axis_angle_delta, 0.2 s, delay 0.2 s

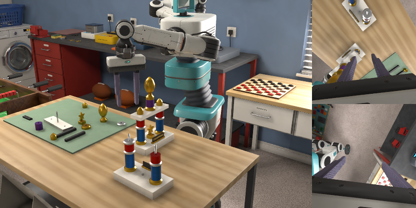R 138 -507 1093, 0 0 -100, 0 -100 0, 128. L 64 613 1072, -1 1 -100, 75 66 0, 53. Base. Camera -508 1646 1506, 38 -85 -35, -92 -40 -1

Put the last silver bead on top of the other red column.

right position: 0.0 0.0 0.0
left position: 6.3 -8.1 -0.7; rotation: -0.73 -0.68 -0.07 0.7
